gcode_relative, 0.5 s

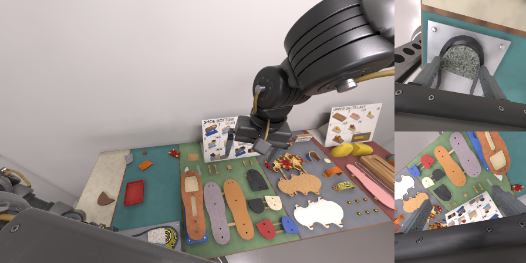R 378 -80 1286, 0 0 -100, 0 100 0, 110. L 96 367 837, -6 -7 -100, 93 35 -8, 71. Base. Camera 129 18 1603, 69 15 -71, 22 -98 0

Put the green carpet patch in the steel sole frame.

T2 G91 G1 X1.4 Y0.5 Z-10.3 A1.2 B-1.0 C0.0 S60.5
